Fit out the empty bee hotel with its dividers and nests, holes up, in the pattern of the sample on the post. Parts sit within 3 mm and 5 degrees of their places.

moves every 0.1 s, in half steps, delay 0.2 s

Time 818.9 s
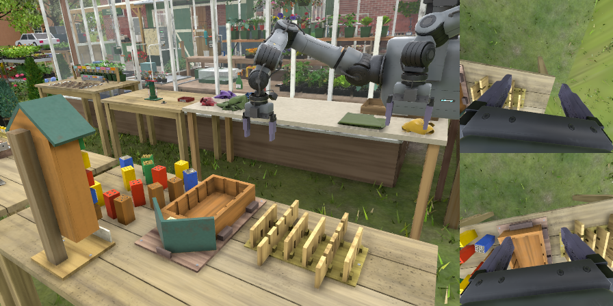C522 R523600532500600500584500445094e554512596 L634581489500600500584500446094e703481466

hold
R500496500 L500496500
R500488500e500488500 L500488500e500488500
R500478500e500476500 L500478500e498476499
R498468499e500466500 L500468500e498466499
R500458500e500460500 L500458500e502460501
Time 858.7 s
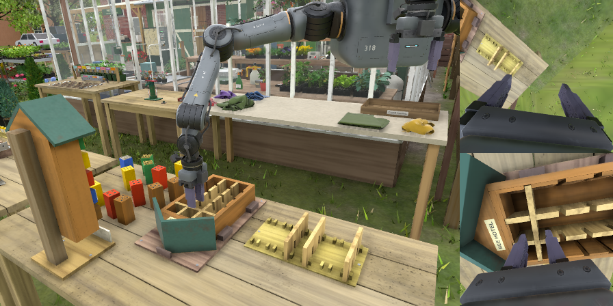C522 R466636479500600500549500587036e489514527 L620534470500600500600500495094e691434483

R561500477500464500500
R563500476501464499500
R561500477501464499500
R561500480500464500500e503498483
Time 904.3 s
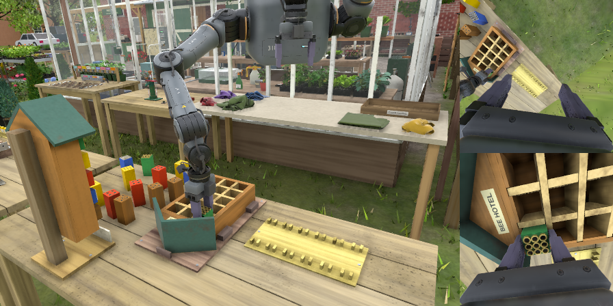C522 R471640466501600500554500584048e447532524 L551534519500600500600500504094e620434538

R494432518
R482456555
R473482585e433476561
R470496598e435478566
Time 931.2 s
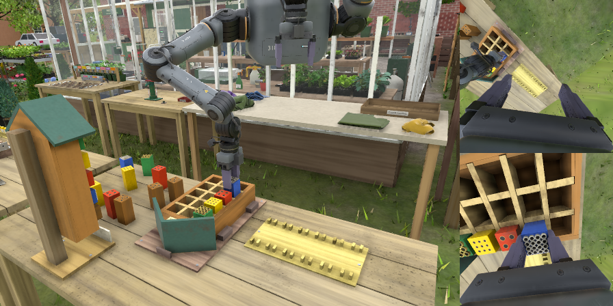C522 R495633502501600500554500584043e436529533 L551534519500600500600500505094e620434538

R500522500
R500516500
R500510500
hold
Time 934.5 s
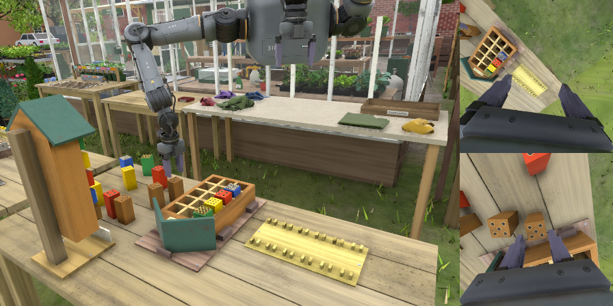C522 R439632530500600500570500572047e412509574 L551534519500600500600500505094e620434538

R502526499500502500521
R502552499
R503556500
R500546500
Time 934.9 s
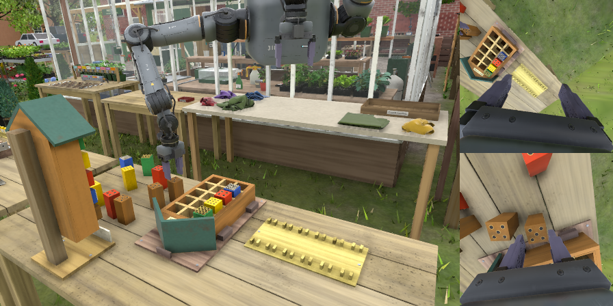C522 R439636530500600500570500571047e413510573 L551534519500600500600500505094e620434538

R498526501
hold
hold
hold
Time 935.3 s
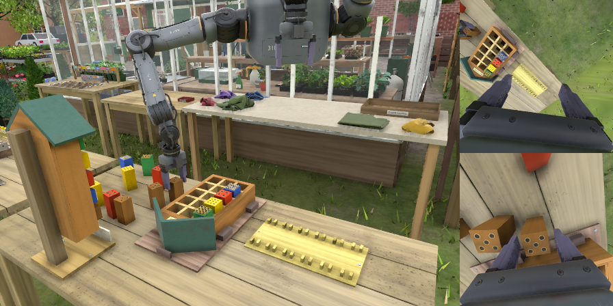C522 R439644530500600500570500571068e414516568 L551534519500600500600500505094e620434539

hold
R500500500
hold
hold
R500500500500500500460
R500500500500500500460
R500500500500500500460
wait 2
R500500500500500500460
R500500500500500500460
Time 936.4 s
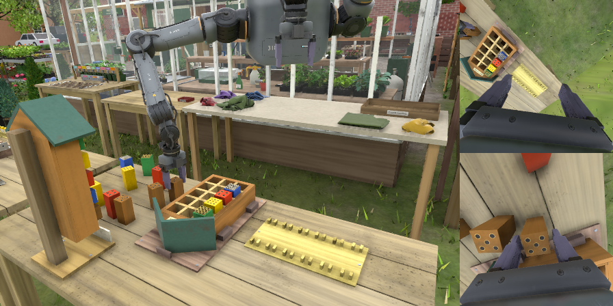C522 R439644530500600500570500571054e414516568 L551534519500600500600500505094e620434538

R500500500500500500490
R500488500500500500490
R500466500500498500490
R506440498
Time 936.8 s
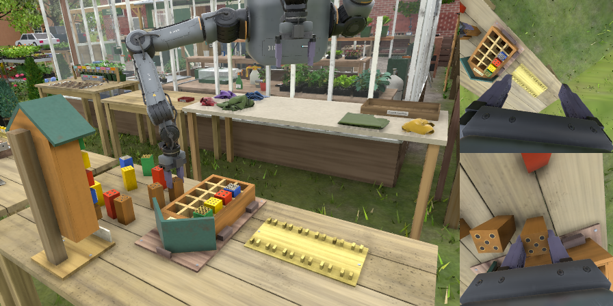C522 R439644530500600500570500571043e414516568 L551534519500600500600500505094e620434538

R518418496500496500500
R535414490500494500500
R553420486502492499500
R570432483502492499500
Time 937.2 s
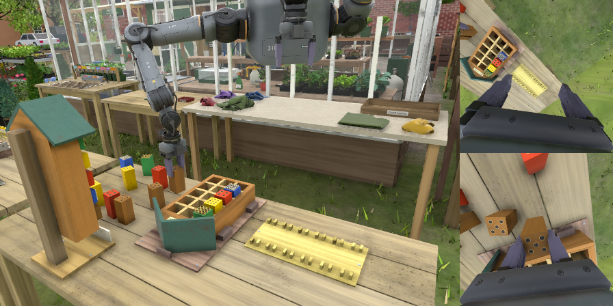C522 R442629529500600500568501573043e412509574 L551534519500600500600500504094e620434538

R582446481500492500500
R591458479500492500500e512520447
R594466477500492500500e518520430
R595474476500494500500
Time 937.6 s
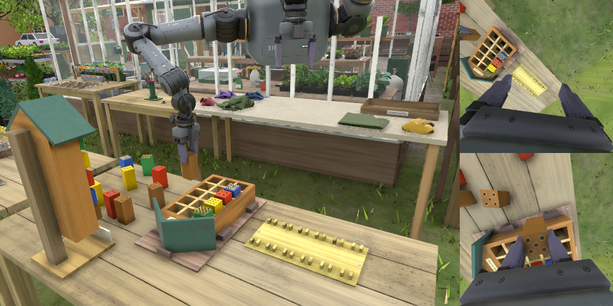C522 R458615525500600500564500577043e413508572 L551534519500600500600500505094e620434538

R597484477502494499500
R599492477502492499500
R600500475500492500500
R597514477500492500500e566524402
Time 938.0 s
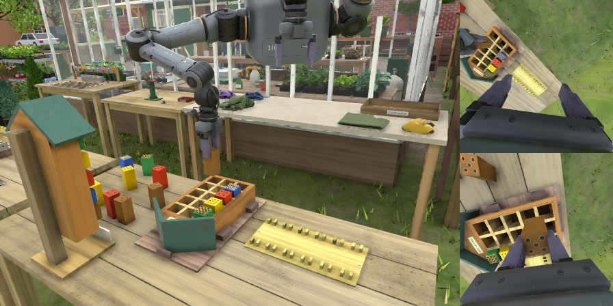C522 R480610520500600500560500580043e418514554 L551534519500600500600500505094e620434538

R591526479500494500500e568508405
R566534483499496498500e558508434
R532540492
R509534498500498500500
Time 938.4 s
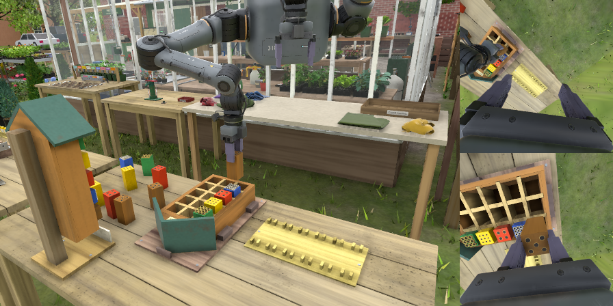C522 R500614515500600500555500583043e432519533 L551534519500600500600500505094e620434539

hold
hold
hold
hold
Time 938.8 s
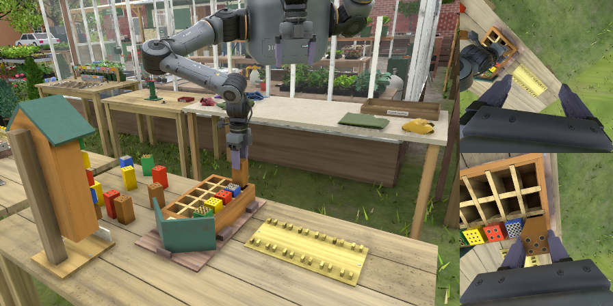C522 R503620514500600500554500584043e437522529 L551534519500600500600500505094e620434538

hold
R500508500
R500518500
R501520502
R500518500
